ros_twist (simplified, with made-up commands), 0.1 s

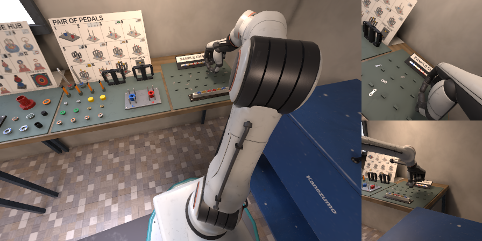R 619 -285 48, 5 5 -100, 100 2 5, 0, tips 24 55 155, 27 77 156, 9 63 91, -14 60 81, -30 58 75. Base. Camera 12 109 510, 59 -21 -78, -36 -93 -1

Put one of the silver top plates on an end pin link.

twist: {linear: {x: -0.155, y: 0.178, z: -0.009}, angular: {x: 0.00, y: -0.02, z: -0.25}}
gripper: {position: 0.001}
thumb: {thumb_x: 0.000, thumb_y: 0.000, thumb_z: 0.000}
index: {index_x: 0.000, index_y: 0.000, index_z: 0.000}
middle: {middle_x: 0.000, middle_y: 0.000, middle_z: 0.000}
ring: {ring_x: 0.000, ring_y: 0.000, ring_z: 0.000}
little: {little_x: 0.000, little_y: 0.000, little_z: 0.000}
cmd_vel: {linear: {x: 0.000, y: 0.000}, angular: {z: 0.00}}
